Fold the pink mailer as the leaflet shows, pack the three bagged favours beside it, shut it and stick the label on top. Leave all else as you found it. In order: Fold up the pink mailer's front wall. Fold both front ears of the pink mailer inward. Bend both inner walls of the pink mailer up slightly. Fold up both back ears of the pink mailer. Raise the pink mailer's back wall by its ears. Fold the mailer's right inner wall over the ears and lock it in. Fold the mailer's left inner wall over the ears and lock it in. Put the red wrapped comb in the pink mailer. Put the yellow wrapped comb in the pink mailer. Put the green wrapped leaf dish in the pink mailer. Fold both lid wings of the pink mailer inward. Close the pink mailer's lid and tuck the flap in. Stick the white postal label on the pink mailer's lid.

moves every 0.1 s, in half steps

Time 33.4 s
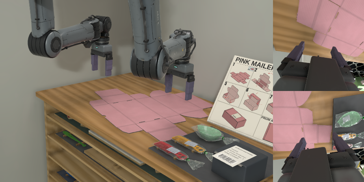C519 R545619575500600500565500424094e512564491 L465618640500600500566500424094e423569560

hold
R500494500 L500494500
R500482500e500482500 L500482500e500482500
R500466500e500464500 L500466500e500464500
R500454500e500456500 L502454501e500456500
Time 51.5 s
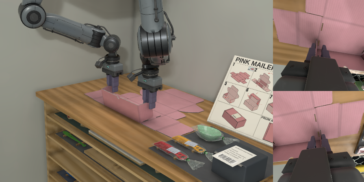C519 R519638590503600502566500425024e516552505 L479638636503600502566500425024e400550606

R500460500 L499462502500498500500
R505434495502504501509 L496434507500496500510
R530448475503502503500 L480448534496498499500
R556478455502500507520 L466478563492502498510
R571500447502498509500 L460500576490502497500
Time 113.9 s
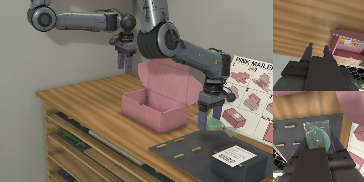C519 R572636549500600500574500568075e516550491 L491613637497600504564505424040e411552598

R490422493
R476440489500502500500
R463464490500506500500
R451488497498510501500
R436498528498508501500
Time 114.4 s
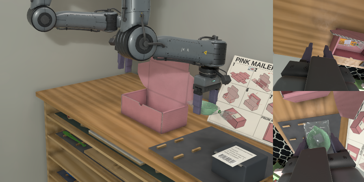C519 R565622547500600500577500564075e501552496 L491613637497600504564505424040e411552598

R427500561
R427500577
R434500579502500501500
R436500580
R436500582
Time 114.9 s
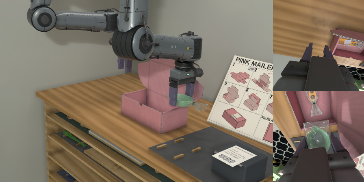C519 R545622566500600500577500563075e500552495 L491613637497600504564505424040e411552598

R436500582
R436500580
R437500578
R436500580
R436498580
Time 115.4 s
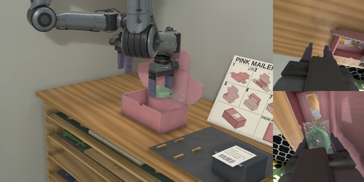C519 R527623588500600500577500563075e506553505 L491613637497600504564505424040e411552598

R442498575
R464500546
hold
R501500498
hold
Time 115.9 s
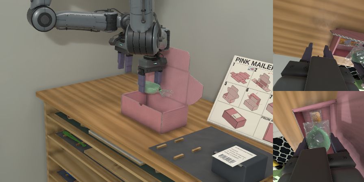C519 R519622599500600500577500563075e507553513 L491613637497600504564505424040e411552598

R500504500500500500490
R500530500
R500560500
R500572500
R500570500 L500500500500502500500
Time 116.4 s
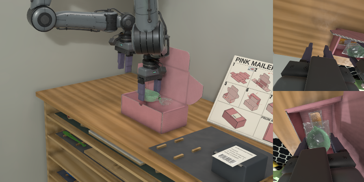C519 R519633599500600500577500563074e512552515 L491613637497600504564505424040e411552598

R500566500 L501494496498516499500
R500560500 L502486494498530501500
R500548500 L502484492498536501500
R500532500500500500515 L504484493498538499500
R500516500 L505484491498538499500
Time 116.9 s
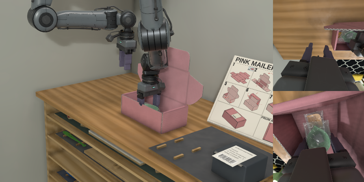C519 R519648599500600500577500563074e516551520 L492610636498600503542504409040e413552596

R501504498 L502482492500536500500
R499472498 L502482492500536500500
R498428499 L503484490498536501500
R500408500 L505484491498538501500
R502408499500500500497 L504482493498538499500
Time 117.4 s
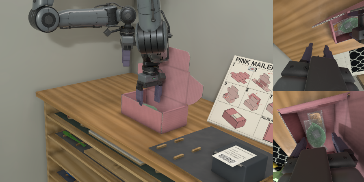C519 R519635599500600500577500563089e513552515 L493605633499600503507503400040e415552592

R509414490 L502484492500536500500
R519422476500500500488 L503484490500536500500
R535432458 L503484490498536499500
R547444443500500500487 L503484490498536501500
R554450432 L502484492499536502500
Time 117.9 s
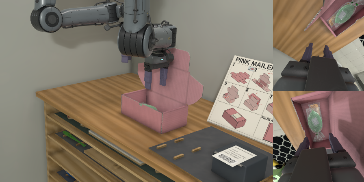C519 R526615591499600501577500563068e501553507 L493600631499600502472502404040e419552586

R555450430498500499491 L504482493498538499500
R555450430 L502484492498538499500
R555450430499500498491 L503484490500536500500
R555450430 L503484490499536502500e507498490
R552454433e457492519 L502484492498534501500e502498494
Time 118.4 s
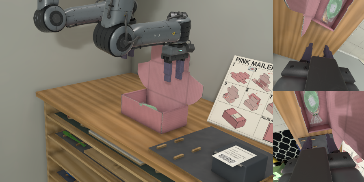C519 R541602572500600501577500563050e484551507 L494596629500600501440500420040e423551582

R532472459e484496498 L503490497498520499500
R510490486e508502473 L501498498500506500500
Re517504463
Re518502466
Re517502467
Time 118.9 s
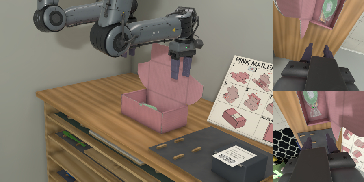C519 R545598567500600500577500563050e484551502 L495594628500600500433500426040e423551581

Re519502470
R501500498500500500491e520500472
R517486478e504498485 L501494498500512500500
R538466453e486498504 L502488494500526500500e502498494
R535468456 L504488495498524499500e499500498
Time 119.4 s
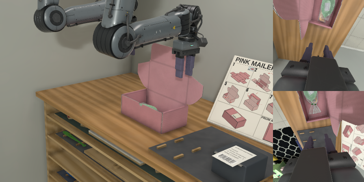C519 R548596563500600500577500564041e486551498 L495594628500600500428500430040e423551581

R514486481 Le498500499
L500500500500502500500
hold
hold
hold
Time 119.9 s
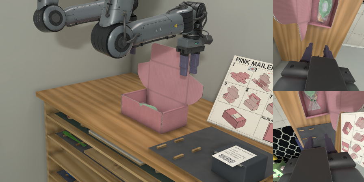C519 R551592559500600500577500563041e485551498 L495593627500600500423500436040e423551581

R527502530501500504500 L534504520496500499500
R552506560504500507500 L568508538492500498500e560504544
R561508571506500508500 L580506547491500495500e558504552
R546516557504500507493 L561516536492500498494
R526534534 L537536517496498499500
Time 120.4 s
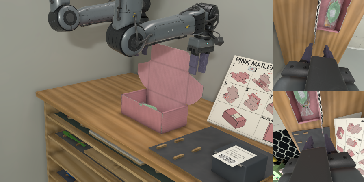C519 R561594571494600503577502564041e496552514 L508594635502600494423497437040e435551591

R515548519502500501487 L523548508499498498488
R500558506 L506558500
R495556503500500500463 L502556499500500500460
R498536501 L501534496
hold
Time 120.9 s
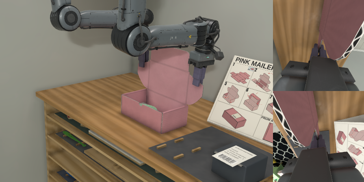C519 R563608575493600503577503564003e499553514 L512608636502600492423497436003e434552597

hold
R498500499501504498500 L501500498501498498500
R493500496501518498500 L495500495500484500500
R488500492500534500500 L491500489500466500500
R482500491500550500500 L488500484502448501500
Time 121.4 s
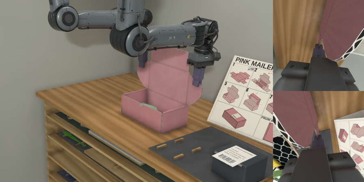C519 R562608574494600504583502556002e497553512 L512608636503600493429497429002e432552596

R477500492498564499500 L487500480502436501500
R473500492501570498500 L487500473502430501500
R468502495501572496500 L487500472502428499500
R464504496506572493500 L488502468504426493500
R461506497510572493500 L491504464507426490500
